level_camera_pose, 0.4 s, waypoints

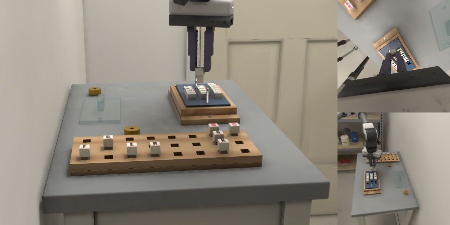R 59 205 956, 0 100 0, -97 0 26, 15. Base. Camera 1168, 0 30 95, 100 0 0
R515551489500600500403500526015 B500500500

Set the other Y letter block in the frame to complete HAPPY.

R509554509499600501401499490000
